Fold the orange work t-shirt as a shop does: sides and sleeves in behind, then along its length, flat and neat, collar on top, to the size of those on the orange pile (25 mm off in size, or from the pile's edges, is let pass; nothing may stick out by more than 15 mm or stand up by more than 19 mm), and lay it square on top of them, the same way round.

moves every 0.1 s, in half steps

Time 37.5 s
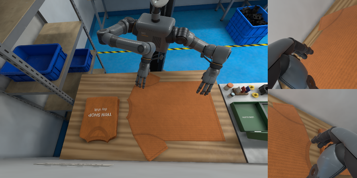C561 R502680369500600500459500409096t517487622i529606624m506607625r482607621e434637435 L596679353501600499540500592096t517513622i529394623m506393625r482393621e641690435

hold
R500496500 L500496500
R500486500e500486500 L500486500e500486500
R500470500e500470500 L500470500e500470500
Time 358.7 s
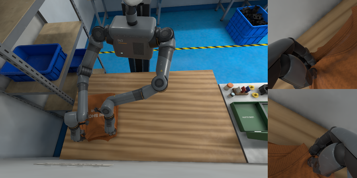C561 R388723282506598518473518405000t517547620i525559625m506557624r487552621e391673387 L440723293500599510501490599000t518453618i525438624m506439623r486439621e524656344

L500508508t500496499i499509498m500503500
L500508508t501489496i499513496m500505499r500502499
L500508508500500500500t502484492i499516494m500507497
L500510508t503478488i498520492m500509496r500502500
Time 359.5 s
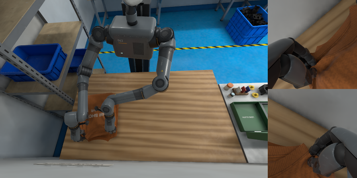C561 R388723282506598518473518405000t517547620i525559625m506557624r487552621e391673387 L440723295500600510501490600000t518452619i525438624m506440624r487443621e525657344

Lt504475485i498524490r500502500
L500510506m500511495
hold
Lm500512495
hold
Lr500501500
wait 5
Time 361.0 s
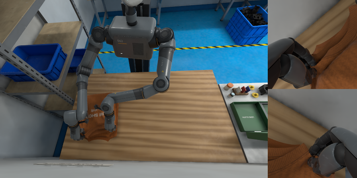C561 R388721285504598518476519405000t517547620i525559625m506557624r487552621e389674390 L439721298500599510501490599000t517452619i525439625m506441624r487445621e526656343

R499464523500494500500t503518492i499483494m500492497 L499464523i498524489r500501500
R498462524500494500500t502511496i499487496m500494498 L498464524503502500500t505474484i498525489m500512495
R496462528501494499500r500499500 L498464524m500513495
R494456529501492499500t503516493i499484494m500492497 L497462527503500500500t505473484r500501500
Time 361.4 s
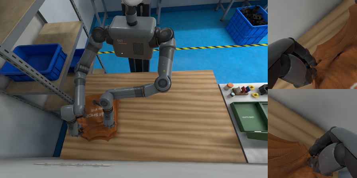C561 R387714289503598518480518404000t517546621i525559625m506557625r487552621e384673394 L439714302500599512502488599000t517452619i525439625m506441624r487446621e528654342

R494456532501492499500t503520491i499482493m500491496 L496460531504500499500m500513494e502482493
R496458531501494499500t504524487i498480491m500490495r500499500 L496462528i498525489
R498474521t505527485i498477490m500489494 L498476518r500501500
R498492507501498501500t505530482i498475489m500488494 Lt505472483i498526488
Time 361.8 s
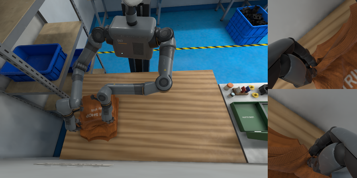C561 R386704296503598518485519403000t517546621i525559625m506557625r487551621e380673399 L438705309500599513502487599000t517452620i525439625m506441625r487447621e528651341

Ri498476489
Rt504524488i498480491m500490495r500499500
Rt503517492i499484493m500492496
Rt502513495i499486495m500493497
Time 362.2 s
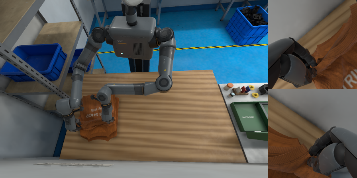C561 R386704296502598519485519403000t517546621i525559625m506557625r487551621e380672399 L438705308501599514502486599000t517452620i525439625m506441625r487447621e528651341

L501500501
L501500501
hold
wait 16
R501498501 L501498501
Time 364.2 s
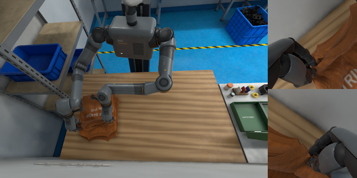C561 R386704296502598519485519403000t517546622i525559626m506557625r487550621e380672399 L438705309501599514502486599000t517452620i525439625m506441625r487447621e528651341

R500488506 L501490507
R497478514500498497500 L499482514
R496472520500496497500 L498474518501500501500
R496468522501496499500 L498470521
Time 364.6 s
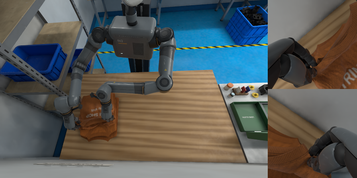C561 R386700299503598519487519403000t517546622i525559626m506557625r487550621e379672400 L438702311500599514502486599000t517452620i525439625m506441625r487447621e529651341

R498464524503496500500 L498468521
R497460527503496500500t502515493i499484494m500492496 L496468522501502499500
R496458528503496500500t502513494i499485494 L496464525
R496456531501494499500t503517492i499483493m500491496 L496462528503500500500
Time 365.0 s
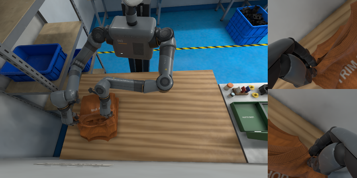C561 R385693304502598520490520403000t517546622i525559626m506557625r487550621e376670403 L437696315500599515503485599000t517452620i525439625m506441625r487447621e528649340

R496454531501494499500t503521489i498481492m500490495 L496460528504500499500
R496454531503494500500t504525487i498479491m500489495 L496462528e494484497
R496452534503494500500t505528484i498476489m500488494 L496462528503502500500e496480496
R496452534503494500500t506531481i498474488m500487493 L497460527504500499500
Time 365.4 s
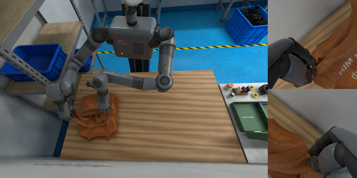C561 R384682312502598521495522402000t517546622i525559626m506557625r487550621e372668406 L436686322500599517503483598000t517452620i525439625m506441625r487447621e527646340

R494450535503494500500t506533480i498473487m500486493 L497458530504500499500
R494450535504494499500 L496460531504502499500e493474495
R494450535506494500500e478472512 L496460528506502500500e496458493
R496452534506494500500r500499500e469454520 L497462527506500500500e496452493
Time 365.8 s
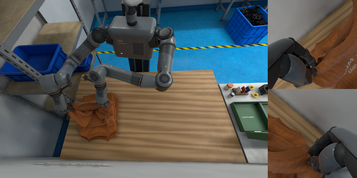C561 R383671320500597524499524403000t517547621i525559626m506557625r487550621e369663408 L435677329501598520504480598000t517452620i525439625m506441625r487447621e526640339

R496452534504494499500e463442528 L496462528506500500500e495450494
R494452535503496500500e465438532 L496464528506500497500e494448497
R496456534503496500500e472442529 L497466527506500497500e496450498
R494458532504494499500e478446526 L498466524506502500500e497450500
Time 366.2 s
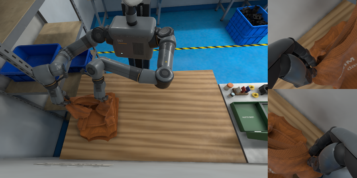C561 R382662326499597526502526403000t517547621i525559626m506557625r487550621e362651415 L434670334501597524504476597000t517452620i525439625m506441625r487447621e524629338

R496460531504494499500e482448525 L499470523506502500500e499454501
R496462528504496499500e485448525 L498472521507500499500e494466503
R496466525503496500500e488452522 L498474518e494468503
R496468522503496500500e492466515 L498476518504500499500e496462504
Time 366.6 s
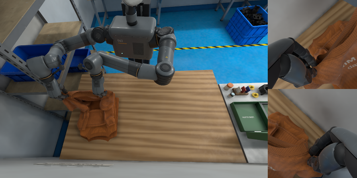C561 R381653334498596529507529404000t517547621i525559626m506557625r487550621e358640421 L433663340501596528504472596000t517452620i525439625m506441625r487447621e524620338

R498472521503496500500t505530482i498474488m500487493e495478510 L499478517504500499500e500472503
R498476518503498500500t506531481m500486493e497476511 L498482513504500499500e497486503
R498486510503498500500t504525486i498477490m500488494e497480511 L498490507
Rt503520490i498481492m500490495e498492504 L500496503
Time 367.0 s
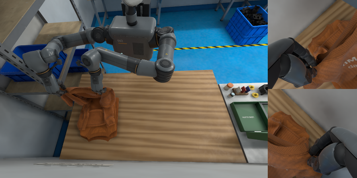C561 R381648338497595531509531405000t517547621i525559626m506557625r487550621e357635423 L433659343502595531504469595000t517452620i525439625m506441625r487447621e523616339

Rt502513494i499485494m500492496
R500500500
hold
hold
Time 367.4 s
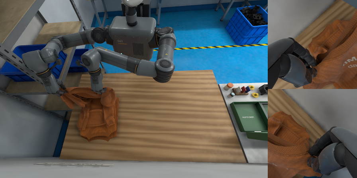C561 R381648337498595531509531405000t517546621i525559626m506556625r487550621e357635423 L432659343502595531504469595000t517452620i525439625m506441625r487447621e523616339

hold
hold
hold
hold
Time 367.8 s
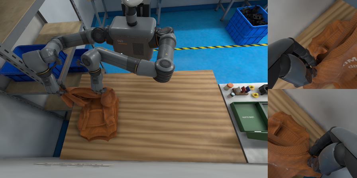C561 R381648338498595531509531405000t517546621i525559626m506556625r487550621e357635423 L432659343502595531504469595000t517452620i525439625m506441625r487447621e523616339

hold
hold
hold
hold
